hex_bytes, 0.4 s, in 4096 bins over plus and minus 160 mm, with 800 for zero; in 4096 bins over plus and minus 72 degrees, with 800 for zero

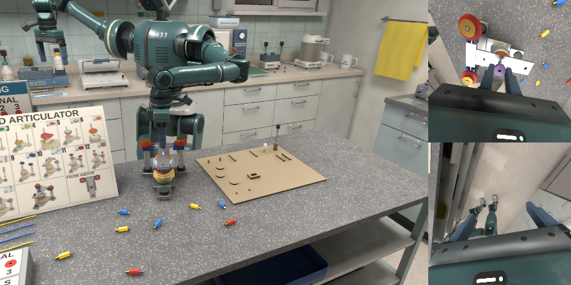R -649 259 1293, 0 100 0, -92 0 40, 110. L -153 432 912, 0 100 0, 14 0 -99, 24. Base. Camera 600, 1 43 90, 100 -3 0

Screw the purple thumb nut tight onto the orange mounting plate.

800800800800800800000801811859807800800FFF800800800
